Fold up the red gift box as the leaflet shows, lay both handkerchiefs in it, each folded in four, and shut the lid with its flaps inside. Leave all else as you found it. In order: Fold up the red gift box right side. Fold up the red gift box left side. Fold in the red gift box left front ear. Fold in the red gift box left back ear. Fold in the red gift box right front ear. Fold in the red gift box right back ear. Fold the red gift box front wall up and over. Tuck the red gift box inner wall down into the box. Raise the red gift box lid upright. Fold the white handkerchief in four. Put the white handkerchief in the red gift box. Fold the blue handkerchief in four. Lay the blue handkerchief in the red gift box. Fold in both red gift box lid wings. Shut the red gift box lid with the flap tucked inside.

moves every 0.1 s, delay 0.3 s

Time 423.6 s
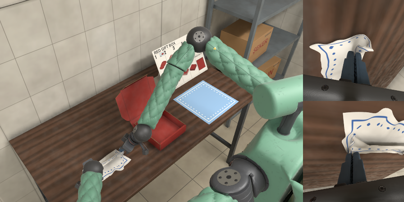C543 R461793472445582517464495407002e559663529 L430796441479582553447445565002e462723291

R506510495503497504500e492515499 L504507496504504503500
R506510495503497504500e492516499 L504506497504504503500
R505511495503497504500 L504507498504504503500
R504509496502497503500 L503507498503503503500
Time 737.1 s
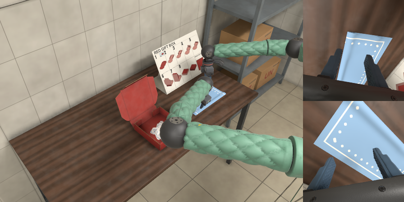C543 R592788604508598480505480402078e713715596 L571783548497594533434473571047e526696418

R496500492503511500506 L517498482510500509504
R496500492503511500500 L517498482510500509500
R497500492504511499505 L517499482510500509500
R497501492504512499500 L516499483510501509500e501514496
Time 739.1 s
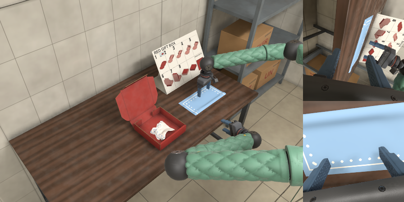C543 R584796590502600498433500426094e709718594 L603795519453534581476406526051e531734408

L503511501509500508500e508514509
R500498499 L503511501508500508500
L503510502508500507500
L503510502508500507500
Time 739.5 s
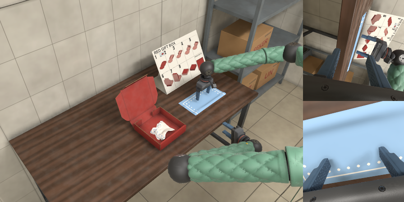C543 R583801588500600500427500432094e708721593 L605800519450518584487402514051e534742410

L503509501507500507500
L503506500
L501501499502500501500
hold
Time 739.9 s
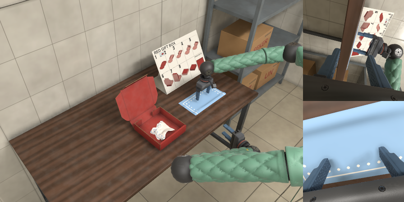C543 R584801588500600500427500432094e708721593 L606805520449503586498400502051e538748413

L500499499
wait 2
R500502499
R500506499
R501508499
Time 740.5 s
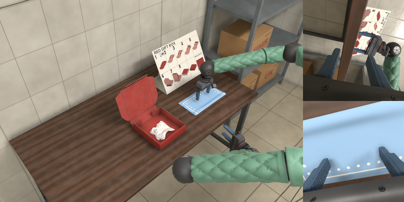C543 R584801588500600500427500432094e708721593 L606806521449500586500400500051e539750414

R501507498
R500505498
R500503499
R500502499
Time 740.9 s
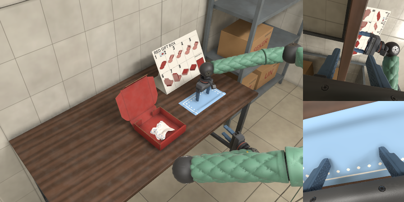C543 R584804588500600500427500432094e708723593 L606806521449500586500400500051e539750414

hold
R500502498500498500500
R501502497500496500500
R501502496500494500500
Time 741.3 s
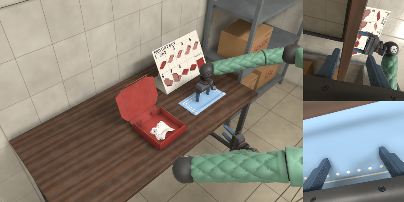C543 R584805588500600500427500432094e708724593 L606806521449500586500400500051e539750414

R501502495500493500500e494501498
R501502494500492500500
R501502493500492500500
R502502493500491500500
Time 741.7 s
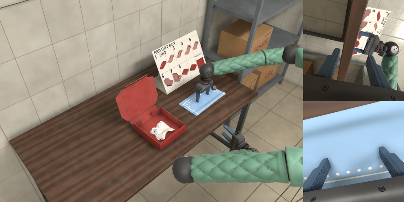C543 R584805588500600500430500429094e708723593 L606806521449500586500400500051e539750414

R502502492500490500500
R502502492500489500500
R501502492500489500500
R502502492500488500500
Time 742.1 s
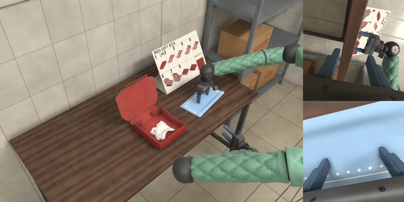C543 R584805586500600500438500421094e708722593 L606806521449500586500400500051e539750414

R502502492500487500500
R502502491500487500500
R502502491500486500500e493500498
R502502491500486500500
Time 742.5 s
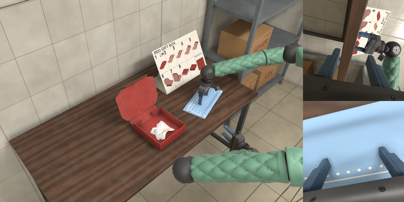C543 R584805584500600500451500413094e708722593 L606806521449500586500400500051e539750414

R502502491500486499500
R502502490500485499500
R502502490500485500500
R502502491500485500500
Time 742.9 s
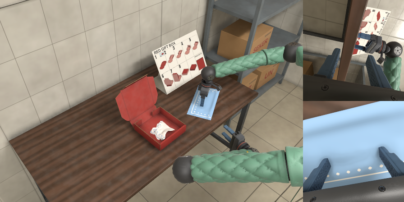C543 R585805581499600500468500405094e708721593 L606806521449500586500400500051e539750414

R502502491500485500500
R502502490500485500500
R502502490500484500500
R502502490500484500500
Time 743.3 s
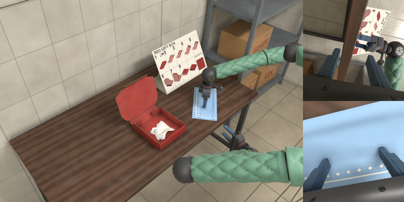C543 R585805577500600500489500401094e708721593 L606806521449500586500400500051e539750414

R502502490500484500500e492500498
R502502490500484500500
R502502490500485500500
R502502490500485500500
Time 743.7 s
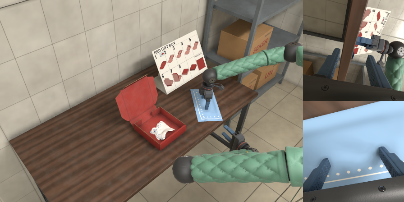C543 R586805574499600500510500400094e708721593 L606806521449500586500400500051e539750414

R502502490500485500500
R502502491500485499500
R503502491500485499500
R502502491500486500500
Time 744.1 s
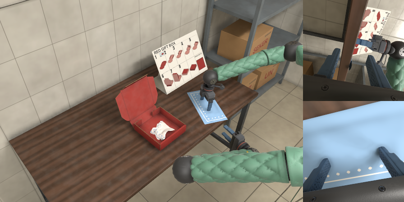C543 R586805571499600500531500405094e707719594 L606806521449500586500400500051e539750414

R502502491500486500500
R502502491500486500500e492501498
R502502491500487500500e492501498
R502502492500489500500e494502498
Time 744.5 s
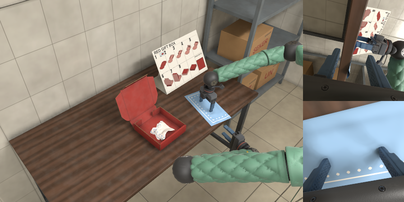C543 R587805568500600500549500413094e707719594 L606806521449500586500400500051e539750414

R502502492500491500500
R502502493500494500500
R502502493
R502502493
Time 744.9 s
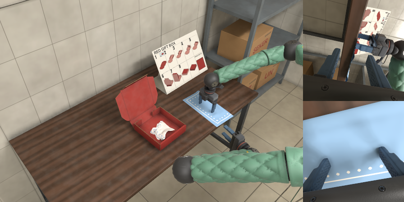C543 R587805565500600500564500423094e706718594 L606806521449500586500400500051e539750414

R502502493
R502502494
R502502494
R502502495
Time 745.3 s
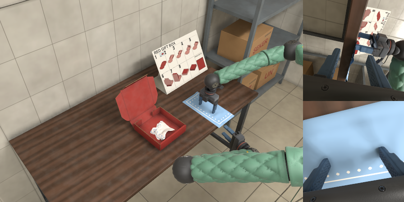C543 R587805563500600500568500427094e706718594 L606806521449500586500400500051e539750414

R501502496
R501502497
hold
hold
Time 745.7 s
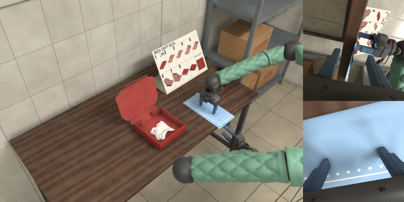C543 R588805561500600500568500427094e706718594 L606806521449500586500400500051e539750414

hold
R501499499
R501496499
R501489499
R501481498501500501494
R505479496502500504500
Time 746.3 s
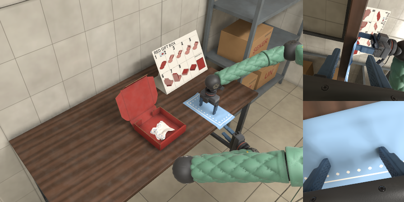C543 R588805561500600500568500427094e706718594 L606806521449500586500400500051e539750414

R511482493504499508489
R514485493505499510500e521494506
R514485492506499510494
R514485493506499511500
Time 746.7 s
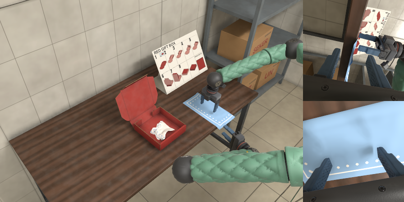C543 R589799560496600502568504427082e708716595 L606806521449500586500400500051e539750414

R514487492506498511493
R515488492506498512500
R515489491506499512493
R515490491506499512500
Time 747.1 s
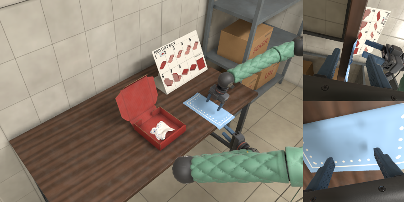C543 R595793557480598510567521429069e719713597 L606806521449500586500400500051e539750414

R515491490506499512492
R515493490506498512500
R516495489507498512500
R516496490508499512500
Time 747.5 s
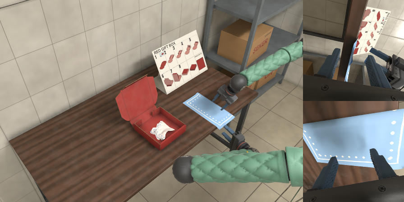C543 R601789554464592517564538433054e730714599 L606806521449500586500400500051e539750414

R516498490509500511500
R517500489510500511500
R518503489511500510497e515515496
R520505488511500510500e516517495
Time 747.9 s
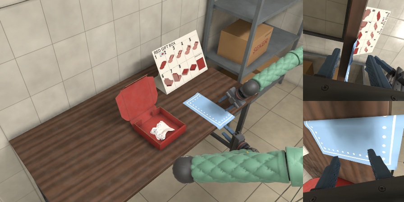C543 R608787550448582526557555439054e741717598 L606806521449500586500400500051e539750414

R519506488511500510500e516518495
R519508488511500510500e515521493
R518509489512500510500e514522493
R517509489511500510500e512522492
